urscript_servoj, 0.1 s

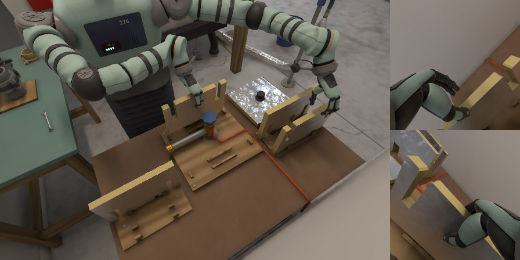R joints 94 -1 -78 94 86 -120 144, 355 192 168, -1 0 -100, 99 14 -1, 17, tips 12 24 105, 17 54 106, 3 54 106. L joints 41 74 -19 71 90 -73 29, 577 545 201, 0 0 -100, -99 -15 0, 36, tips 12 -15 105, 18 -64 106, 4 -64 105. Torso joints 238. Base. Camera 857 32 725, -56 16 -81, 36 93 -6
servoj([1.6399, -0.0217, -1.3544, 1.6345, 1.5021, -2.0940, 2.5116]) # right
rq_move(200) # right
set_thumb([0.012, 0.024, 0.105]) # right
set_index([0.017, 0.054, 0.106]) # right
set_middle([0.003, 0.054, 0.106]) # right
servoj([0.7233, 1.2930, -0.3379, 1.2429, 1.5764, -1.2687, 0.5009]) # left
rq_move(141) # left
set_thumb([0.012, -0.015, 0.105]) # left
set_index([0.018, -0.064, 0.106]) # left
set_middle([0.004, -0.064, 0.105]) # left
set_torso([0.238])
set_base([0.000, 0.000, 0.0000])

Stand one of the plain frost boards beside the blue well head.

servoj([1.6358, -0.0218, -1.3581, 1.6359, 1.4957, -2.0902, 2.5118]) # right
rq_move(247) # right
set_thumb([0.012, 0.027, 0.104]) # right
set_index([0.018, 0.053, 0.106]) # right
set_middle([0.004, 0.053, 0.106]) # right
rq_move(142) # left
set_index([0.018, -0.063, 0.106]) # left
